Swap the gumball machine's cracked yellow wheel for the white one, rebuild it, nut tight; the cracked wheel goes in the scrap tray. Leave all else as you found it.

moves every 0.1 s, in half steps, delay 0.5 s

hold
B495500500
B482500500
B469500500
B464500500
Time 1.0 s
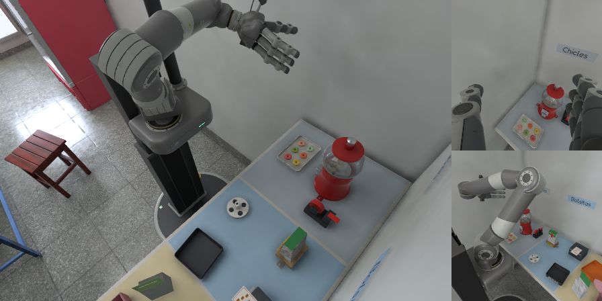C552 R539621443590539479478500403152t500408676i530590678m500590678r470590678e442575367

B470500500
B485500500
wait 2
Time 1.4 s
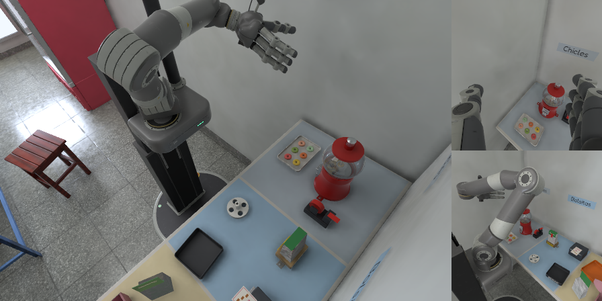C552 R534621448590539480478500402152t500408676i530590678m500590678r470590678e437576372

hold
hold
hold
hold
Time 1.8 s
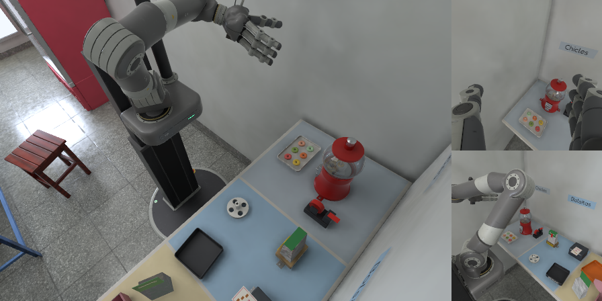C552 R528621454590539479478500403152t500408676i530590678m500590678r470590678e431575378

hold
hold
hold
hold
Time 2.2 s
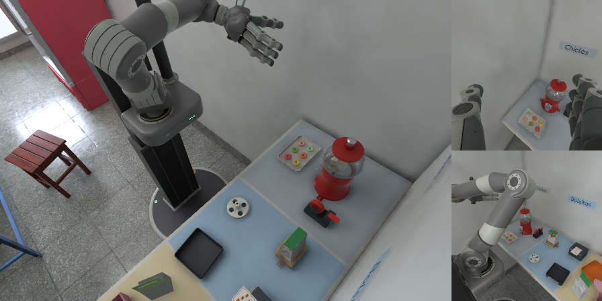C552 R528621454590539479478500403152t500408676i530590678m500590678r470590678e431575378

R500492500e500492500
R500478500e500478500
R500462500e500464500
R500452500e499458498
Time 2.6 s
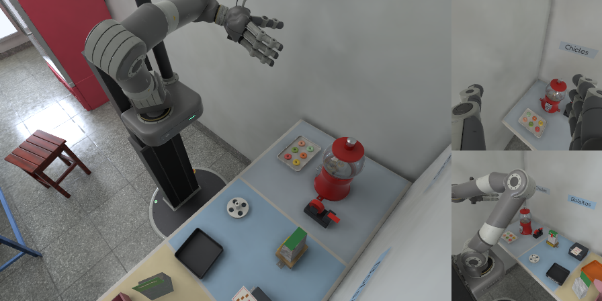C552 R528621454590539479478500403152t500408676i530590678m500590678r470590678e431575378

R500448500e499458498
R500454500e499460498
R500460500e500460500
R500462500e500460500
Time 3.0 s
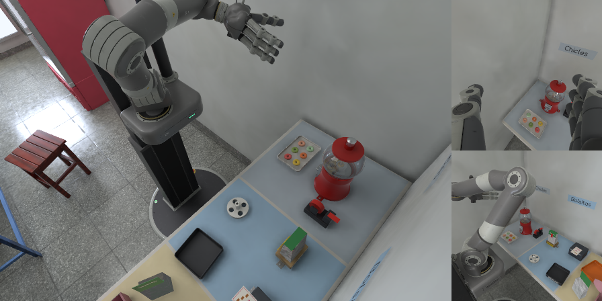C552 R528616454590539479478500403152t500408676i530590678m500590678r470590678e431571378

R498460501e500460500
R497466500e500460500
R500478500e501462502
Re501480502
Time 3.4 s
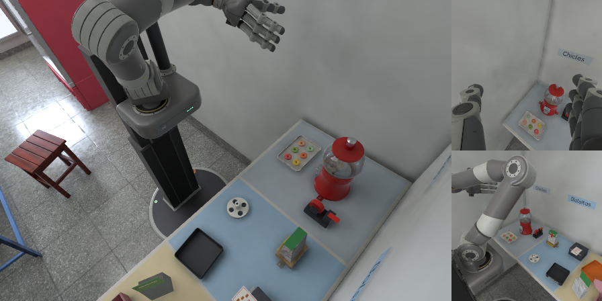C552 R529605454590539479478500403152t500408676i530590678m500590678r470590678e431562377

hold
hold
hold
R499498498
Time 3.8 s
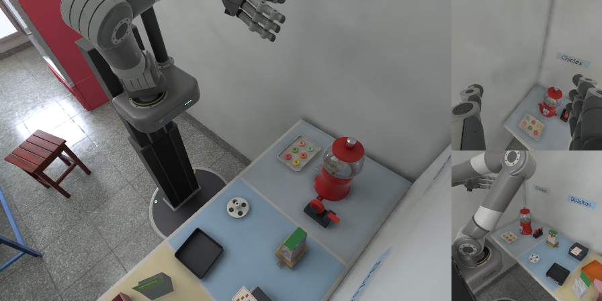C552 R528598454590539479478500403152t500408676i530590678m500590678r470590678e431553378

Ri500502499r500502499
Ri500509496r500509496
Ri500517491r500517491
Ri500523488r500523488
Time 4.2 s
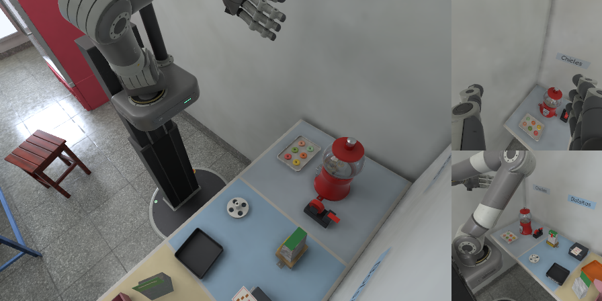C552 R528598454590539480478500402152t500408676i530590678m500590678r470590678e431553378

Ri500520488r500520488
Ri500516489r500516489
Ri500506495r500506495
Ri500505496r500505496
Ri500505496r500505496
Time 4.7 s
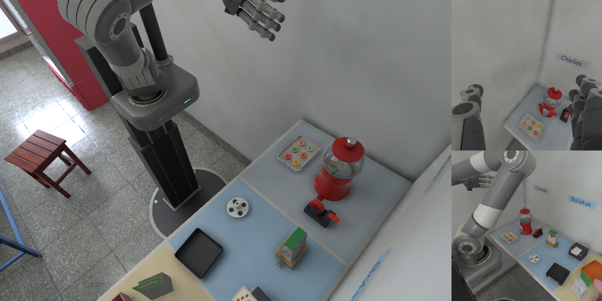C552 R528598454590539479478500403152t500408676i530602673m500590678r470602673e431553378

R500500500
R502504499498498501500i500505496r500505496
R505510493497496505500
R508520488495496510500
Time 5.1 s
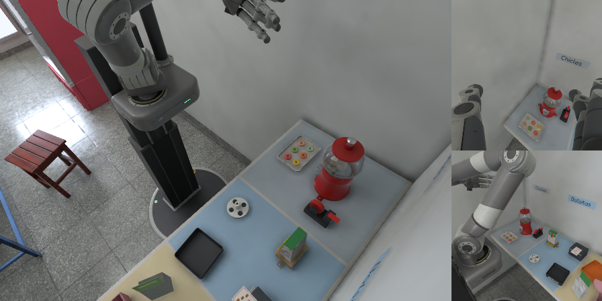C552 R528598454590539479478500403152t500407676i530618663m500590678r470618663e431553378

R511530482493492514500e495510485
R512540480491488518500e489514478
R513548476491486521500e489522472
R514554473491482521500e488528468
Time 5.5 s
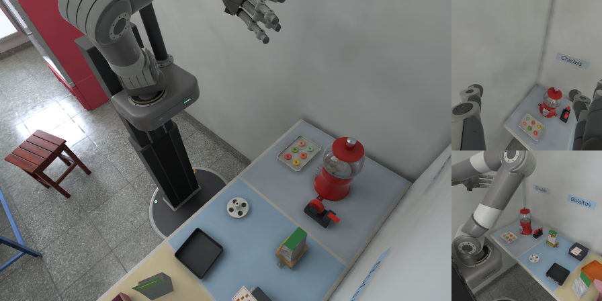C552 R529599454590539480479499402152t500407676i530623659m500590678r470623659e431554377

R514560473493478522500e485532463
R511566472494474524500e482536460
R508566475498472523500e481542459
R505566478501470520500e477544457
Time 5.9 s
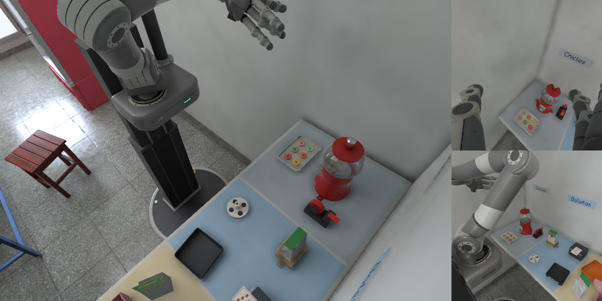C552 R531607450586548483486491401152t500407676i530624657m500590678r470624657e430557372

R502564480504468517500e472548458
R500560484508466512500e469550458
R500552487511466507500e466552460
R498544488514468501500e463554463
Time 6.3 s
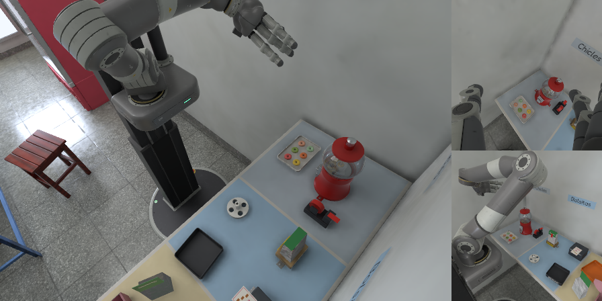C552 R534621444578562495506485401152t500407676i530625657m500590678r470625657e426564364

R499536490517470496500e462556464
R501526489518472490500e463556469
R504518486517478486500e461554473
R507510484519482482500e462554477
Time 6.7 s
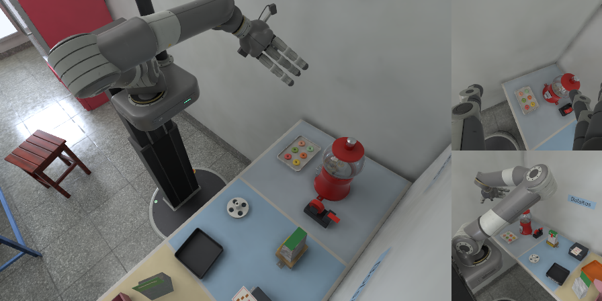C552 R534635441570570516532490406152t500407676i530625657m500590678r470625657e420575356

R509504479517486480500e461550478
R508500475516492479500e464548483
R509498474515496477500e467546486
R509496474512498477500e471540491
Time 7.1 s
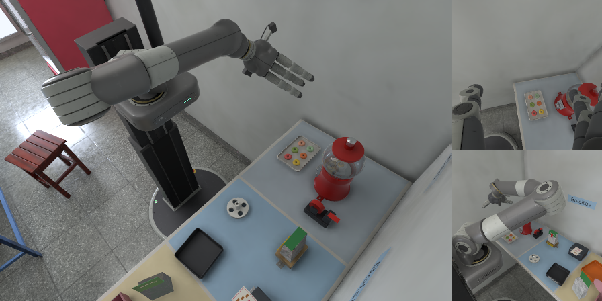C552 R534642439567563540552499415152t500407676i530625657m500590678r470625657e411587349

R508496472509500479500e472536492
R506496474507502484500e474528494
R505496478507504486500e482522497
R504498483504504489500e485516497
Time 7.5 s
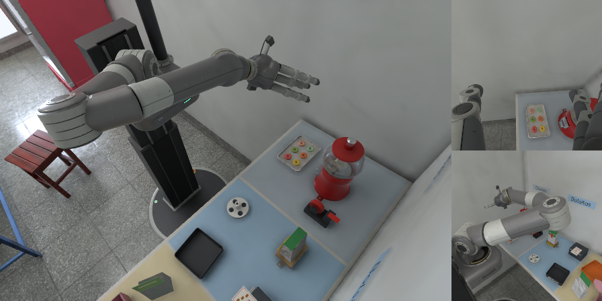C552 R536642435571546553559500420152t500407676i530625657m500590678r470625657e404598345

R502498490502502493500e492510499
R500500494e494504500
Re497500500
hold
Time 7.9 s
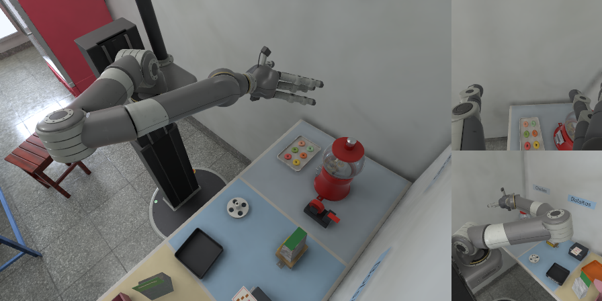C552 R538641429577532555559497419152t500407676i530625657m500590678r470625657e398605344

hold
R511504491500506503500t500507500m500493500
R521508485501510507500t500512500m500488500
R524510485498510510500t500511500m500489500
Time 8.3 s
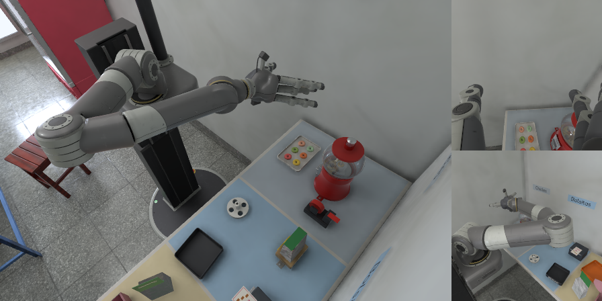C552 R538641427579528554558495418152t500407676i530625657m500590678r470625657e397606344

R527510479499514511500t500509499m500490499
R531510471498518513500t500508499m500489499
R532510473498518513500t500507500m500489500
R533512474499518514500t500507500m500488500
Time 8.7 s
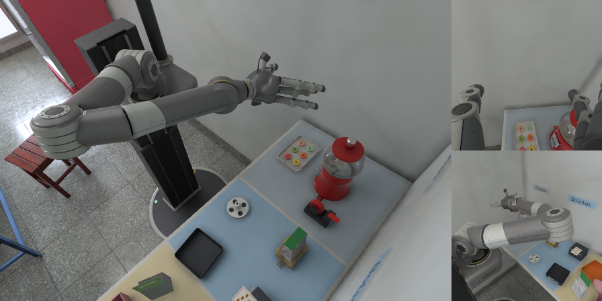C552 R540642425580530551555497416146t500414677i530625657m500583679r470625657e400594347

R538514468497520515500t500507500m500487500
R549518459497526521500t500507500m500488500
R561522451497530524500t500508499m500488500
R560520454495530522500t500508499m500488500
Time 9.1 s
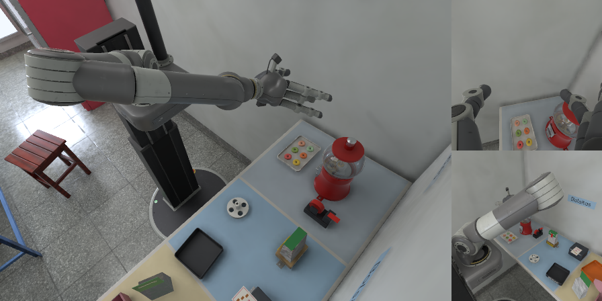C552 R547644420583538542545501411122t500424676i530625657m500569678r470625657e410569359

R552516459497528521500t500509500m500488500
R543514464496526520500t500509500m500488500
R541516465496524520500t500510500m500488500
R542516467497522518500t500510500m500489500
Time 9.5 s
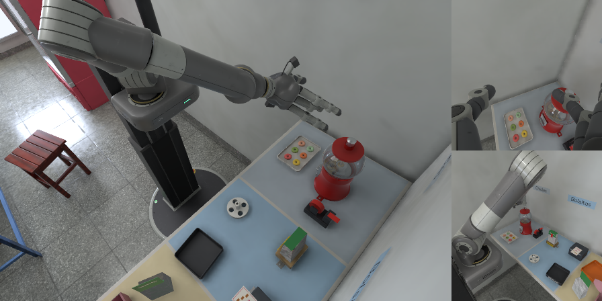C552 R558649410582550526527505404100t500432676i530625657m500555678r470625657e424555374

R542516467496522517500t500510500m500495500
R540516466496522517500t500512500m500496500
R538514470497520518500t500512500
R542516467497522518500t500512500e561510550
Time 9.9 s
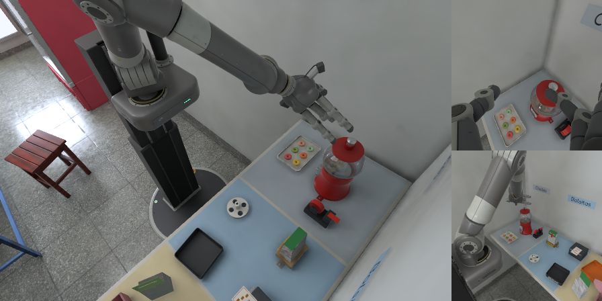C552 R568653401577563510508506400076t500442676i530625657m500541678r470625657e439547389

R552520459497526521500t500502499m500496499e570520545
R552522459495526522500t500501500m500499500e572528538
R539520469496520517500t500502500m500499500e557526527
R523514481496514511500t500512498i500497503m500486496r500497503e537520519
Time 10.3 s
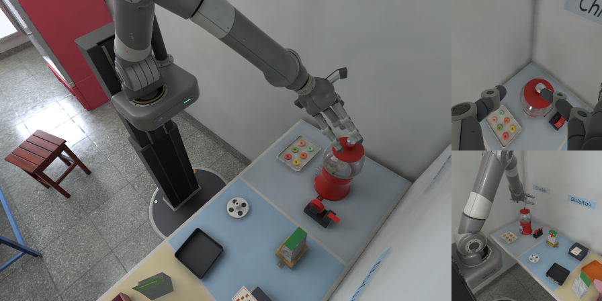C552 R577656394570572498492505401057t500454676i530625657m500534678r470625657e451546401

R507506489t500504500i500500499m500501500r500500499
Rt500503500
hold
Ri500505496r500505496
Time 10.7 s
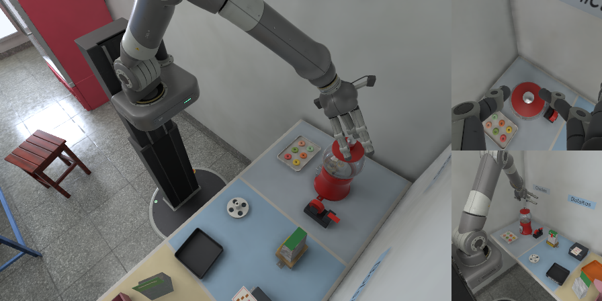C552 R588660385558580486474502403051t500458676i530625657m500532678r470625657e465551408

R500502500500502500500i500504496m500499500r500504496
R500502500503508503500t500503500i500503497m500494499r500503497
R498504501507518505500t500500501i500503497m500499500r500503497
R498506501512530508500t500501500i500505496m500501500r500505496
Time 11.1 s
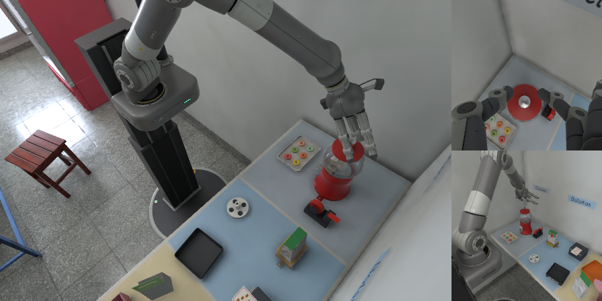C552 R589661384555582483471500404045t500464675i530620661m500532678r470620661e467553409

R500508503516540513500m500503501
R500510503521550516500
R500512503523554517500
R500512503523556517500
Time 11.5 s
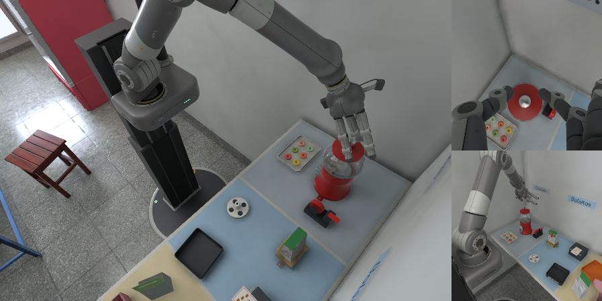C552 R588661384553583482465502407041t500465676i530620661m500529677r470620661e468553410

R498512501523556517500
R498512501523556517500e541546496
R499512498523556517500
R499512498524556519500
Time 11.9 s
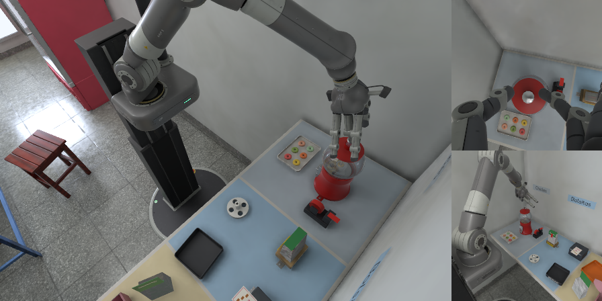C552 R588664385536591479433510426044t500465676i530625657m500532678r470625657e476557415

R498512501523554517500
R498512501520548514500
R497514500518538511500
R497522497511522507500
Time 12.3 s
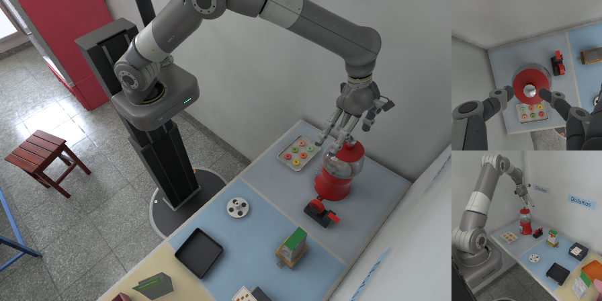C552 R587666385516598485407509464044t500465676i530625657m500532678r470625657e485567415

R499528498504508502500
R500530500
R500528500
hold
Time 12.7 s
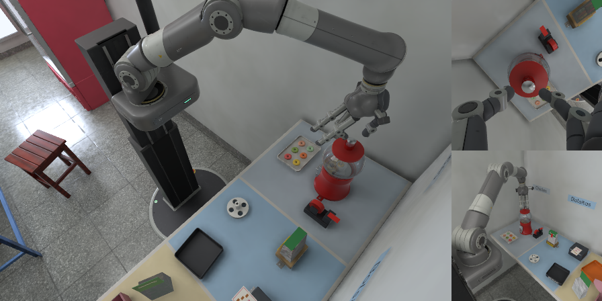C552 R587669386501600498400501501044t500465676i530625657m500532678r470625657e493579413

R500504500
hold
hold
Rt500505500m500494500
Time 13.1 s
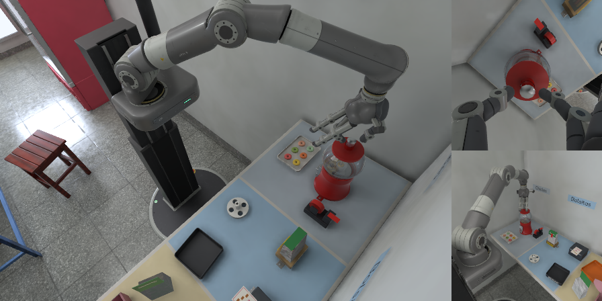C552 R587675385500600500400500505044t500465676i530625657m500532678r470625657e494583412

Rt500511500m500488500
Rt500511500
Rt500505499i500498502m500492498r500498502
Rt500511496i500495504m500480492r500495504
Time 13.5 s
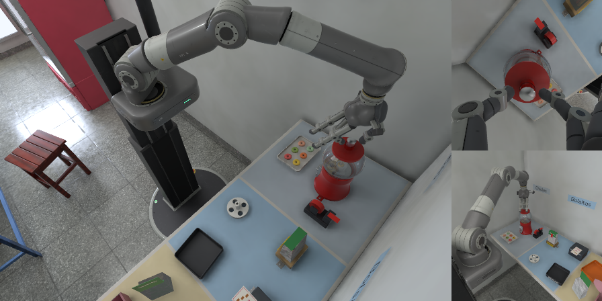C552 R587676385500600500400500505044t500465676i530625657m500532678r470625657e494583412

Rt500515493i500493506m500472487r500493506
R500498500500498500500t500517493i500493506m500470486r500493506
R500498500500488500500t500520492i500492506m500466484r500492506
R500496500500478500500t500522491i500492506m500463482r500492506
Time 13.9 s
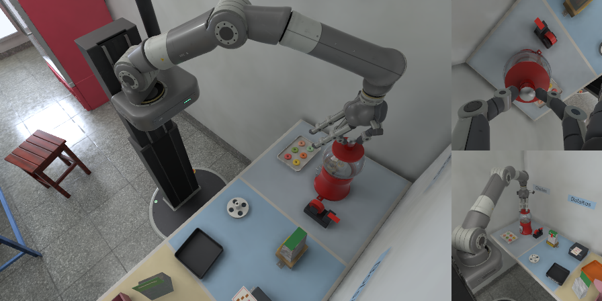C552 R586676385500600500400500505027t500474676i530625657m500524679r470625657e494583412

R500496500500466500500i500492506r500492506
R500496500500454500500t500524490i500492505m500462481r500492505
R500496500500438500500i500492505r500492505
R500496500500424500500
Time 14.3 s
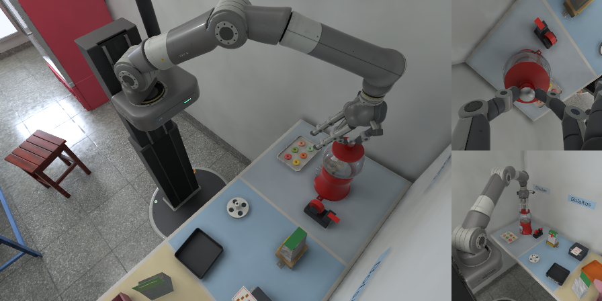C552 R586676385500600500400500501023t500476674i530617664m500522677r470617664e494583412

R500496500500412500500t500522491i500494503m500463482r500495503
R500496500500404500500e495502478
R499496498500402500500
R499496498500402500500i500495502m500464482r500498501
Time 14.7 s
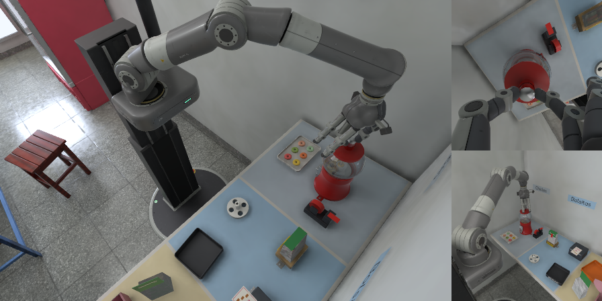C552 R586676385500600500406500466023t500476674i530606671m500522677r470606671e494583410

R499496498500400500500
R499496498500400500500i500495502m500465483r500498501
R499496498500402500500
R499496498500402500500
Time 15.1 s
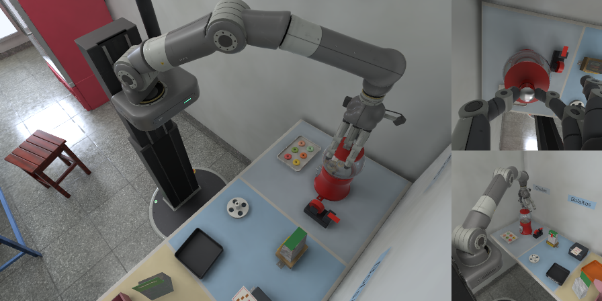C552 R586676386500600500451500413023t500476674i530601674m500522677r470602673e493583406

R499496498500400500500
R500496497500400500500
R500496497500402500500e494508481
R500496497500402500500t500521492m500466484r500499500
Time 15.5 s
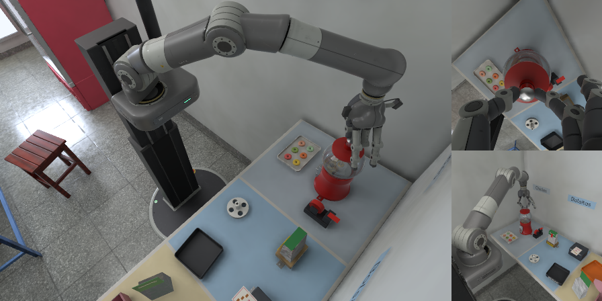C552 R586676386500600500525500403023t500476674i530596676m500522677r470600674e492584403

R500496497500400500500
R502498499500400500500
R500498497500402500500r500497501
R500498497502402499500m500468485r500496501e494510481
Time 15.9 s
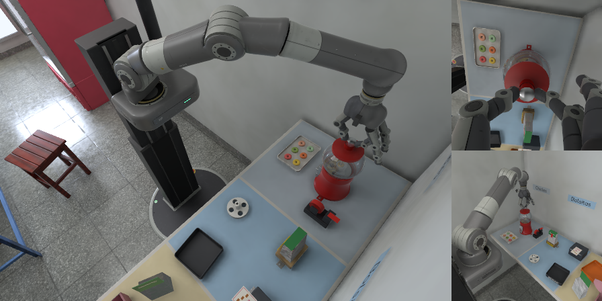C552 R586676386500600500585500448023t500476674i530595676m500522677r470600674e491585400

R500498497500400500500
R500498497500400500500t500520492m500469486r500498501
R502498499500400500500
R502498499500400500500
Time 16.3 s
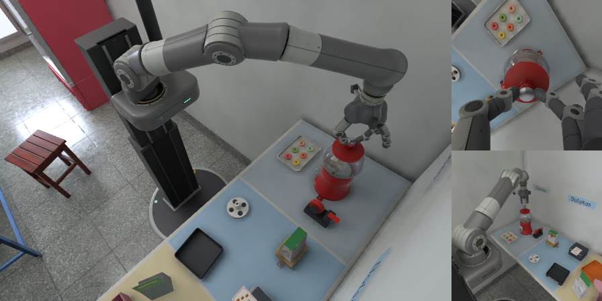C552 R586676386500600500598500521023t500476675i530595676m500522677r470598675e491587398

R502498499500400500500m500469486
R502498499500402500500e495508488
R500498500502402499500t500518493m500470487
R500498500502404499500e496512480
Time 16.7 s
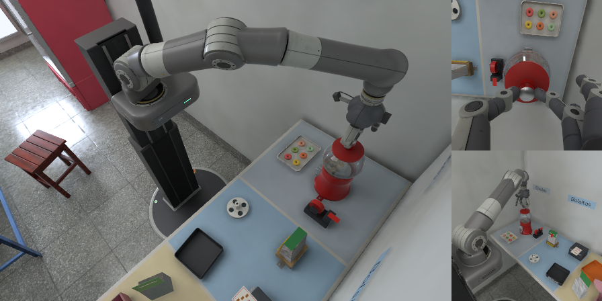C552 R586676386499600500556500583023t500476675i530595676m500522678r470595676e490588395

R500498500500406500500e496524474
R500498500500438500500
R500498500500476500500m500471487
Rt500517493
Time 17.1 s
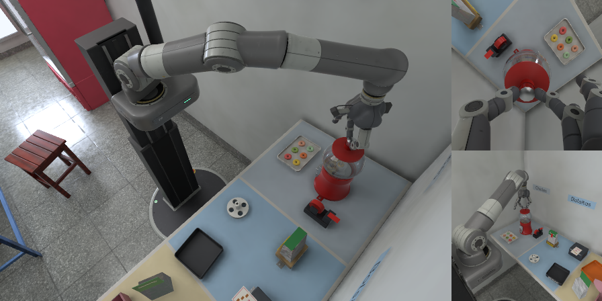C552 R586676385499600500484500599023t500476675i530595676m500522678r470594676e489590393

hold
Rt500515495m500475490
Rt500506498m500489496
Rt500499500m500501500
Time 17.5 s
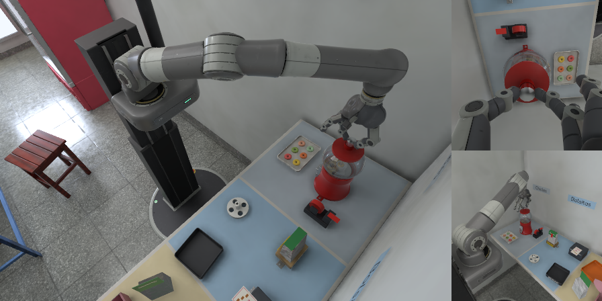C552 R586676385500600500440500580023t500476675i530595676m500522678r470594676e489593389

Rt500498500m500502500
Rt500497500m500502500
Rt500496500m500503500
hold
R500500500i500505497m500503500r500506497
Rt500498501i500516491r500516491
Rt500498501i500517491r500520489
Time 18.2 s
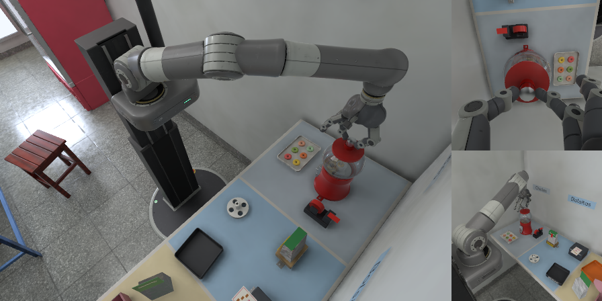C552 R586676385500600500441500581029t500474675i530595676m500526678r470594676e489593389

R500500500500502500500i500521487r500520488
R498500501500536500500i500515489r500515489e503488513
R498500501500580500500t500499500i500510492r500509493e507470536
R500498500500600500500i500505495e510462552
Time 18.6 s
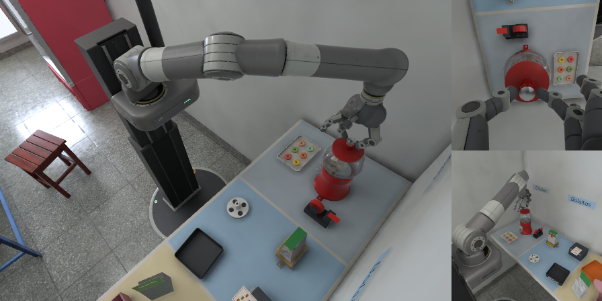C552 R586676385500600500441500581035t500471675i530600673m500528678r470600674e489593390

R500496500500600500500i500503497r500505496e509472545
R502498499500598500500
R500500497500596500500
R499500498500596500500r500501499
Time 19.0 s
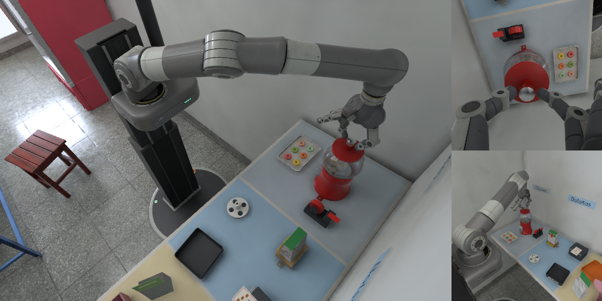C552 R586676385499600500467500594036t500469676i530621660m500529678r470620661e490590393

R498498501500596500500r500502498
R498498501500598500500
R500500500500598500500
R500500500500598500500r500503497
